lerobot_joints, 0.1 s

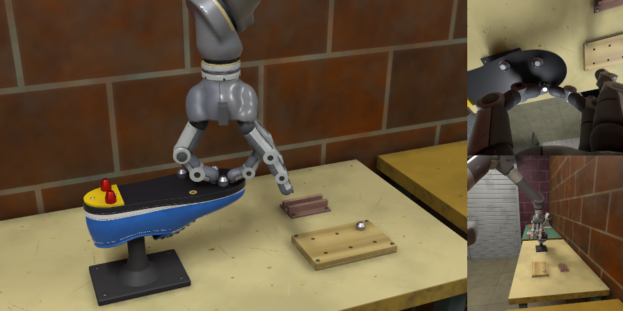R joints -44 42 -33 99 15 55 111, 591 190 177, 0 0 -100, -61 -79 0, 13, tips 0 -20 158, 30 101 174, 0 17 161, -30 101 174. Torso joints 826. Base. Camera -113 767 626, 70 -59 -41, -65 -76 -1
{"j1.pos": -44.2, "j2.pos": 42.1, "j3.pos": -32.6, "j4.pos": 99.5, "j5.pos": 14.7, "j6.pos": 55.2, "j7.pos": 110.7, "grip.pos": 9, "thumb_x.pos": 0.0, "thumb_y.pos": -19.9, "thumb_z.pos": 158.3, "index_x.pos": 30.3, "index_y.pos": 101.0, "index_z.pos": 173.7, "middle_x.pos": 0.0, "middle_y.pos": 16.6, "middle_z.pos": 160.7, "ring_x.pos": -30.3, "ring_y.pos": 100.9, "ring_z.pos": 173.8, "t1.pos": 825.9, "forward.pos": 0.0, "left.pos": 0.0, "turn_left.pos": 0.0}

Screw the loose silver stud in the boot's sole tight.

{"j1.pos": -39.0, "j2.pos": 40.2, "j3.pos": -25.6, "j4.pos": 99.6, "j5.pos": 8.9, "j6.pos": 52.9, "j7.pos": 88.9, "grip.pos": 10, "thumb_x.pos": 0.0, "thumb_y.pos": -20.6, "thumb_z.pos": 158.3, "index_x.pos": 30.3, "index_y.pos": 108.0, "index_z.pos": 169.2, "middle_x.pos": 0.0, "middle_y.pos": 18.1, "middle_z.pos": 160.7, "ring_x.pos": -30.3, "ring_y.pos": 107.9, "ring_z.pos": 169.3, "t1.pos": 825.9, "forward.pos": 0.1, "left.pos": 0.0, "turn_left.pos": 0.0}
